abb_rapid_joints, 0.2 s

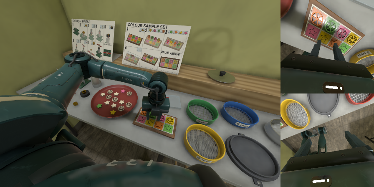R joints -15 122 28 131 -60 77 -130, 316 -271 221, 0 0 -100, 0 -100 0, 110. L joints 85 40 -95 117 -97 85 101, 385 130 63, 0 1 -100, 40 -92 -1, 40. Torso joints 367. Base. Head 30 42. Camera 102 41 482, 65 37 -67, 49 -87 0
T_ROB_R: MoveAbsJ [-15.3,122.5,28.3,131.0,-59.6,77.0,-130.1], vmax, fine, tool0;
T_ROB_R: g_MoveTo 110.0;
T_ROB_L: MoveAbsJ [85.2,40.3,-94.5,116.9,-96.9,85.4,100.5], vmax, fine, tool0;
T_ROB_L: g_MoveTo 39.8;
Set_torso [367.5];
Set_base [0.0,0.0,0.0];
Set_head [29.7,42.0];

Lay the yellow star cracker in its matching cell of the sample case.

T_ROB_L: MoveAbsJ [85.3,52.7,-94.4,122.4,-97.1,85.1,90.1], vmax, fine, tool0;
T_ROB_L: g_MoveTo 42.8;
Set_base [-0.1,0.2,0.0];
Set_head [29.6,42.0];
